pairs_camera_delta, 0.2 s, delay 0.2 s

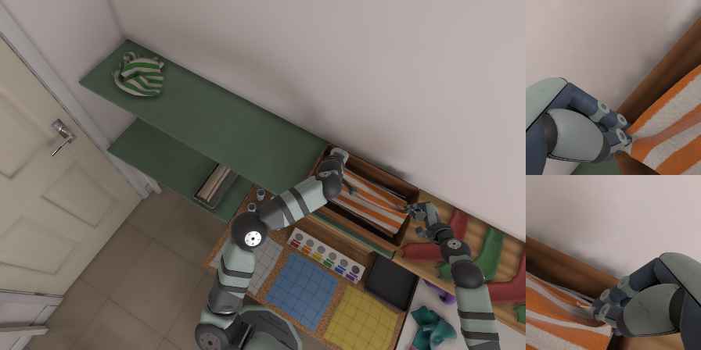R 461 110 956, -46 -2 89, 51 -83 24, 0, tips 13 38 104, 18 42 106, 3 38 105, -10 38 102. L 242 -28 996, 1 30 95, -50 83 -25, 0, tips 12 -39 103, 19 -42 105, 3 -37 104, -11 -38 102. Base. Camera 1431, 6 -42 -91

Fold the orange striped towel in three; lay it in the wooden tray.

R: position x=+8 y=-6 z=+24 rotation rx=-2.1 ry=+2.8 rz=-1.0 thumb thumb_x=+4 thumb_y=+28 thumb_z=-16 index index_x=-4 index_y=-22 index_z=-11 middle middle_x=+1 middle_y=-8 middle_z=-5 | L: position x=+9 y=-7 z=+30 thumb thumb_x=+4 thumb_y=-26 thumb_z=-15 index index_x=-4 index_y=+21 index_z=-11 middle middle_x=+2 middle_y=+7 middle_z=-4 ring ring_x=+0 ring_y=-1 ring_z=+0 | base forward=+0 left=+0 turn_left=+0.0
